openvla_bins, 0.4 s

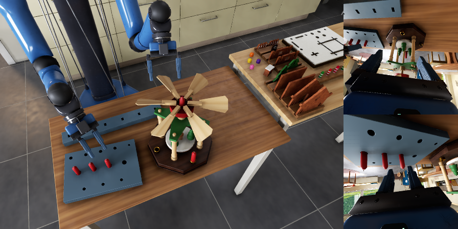R -258 124 782, 47 86 22, 76 -52 39, 38. L -24 -143 844, 8 97 24, 99 -10 7, 94. Base. Camera 1512, -1 -61 -79

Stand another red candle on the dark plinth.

137 130 129 130 131 134 102 128 128 128 128 128 128 255 128 128 128
